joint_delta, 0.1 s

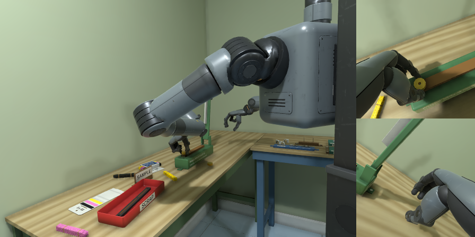R joints 50 46 -50 71 74 -27 -8, 784 -200 144, 29 19 -94, 80 48 35, 38, tips 17 20 123, 26 74 124, 6 74 124, -13 40 67. L joints 35 53 -59 104 20 -64 111, 633 181 78, 16 -34 -93, -80 -59 8, 12, tips 17 -26 124, 25 -64 125, 6 -44 75, -13 -40 66. Torso joints 665. Camera -396 584 392, 93 -35 -13, -36 -93 -5

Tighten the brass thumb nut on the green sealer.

R500501500501499500501501t500500500i500500500m500500500r500500501 L500500500501500500500488t502481495i499516494m500500497r500500497
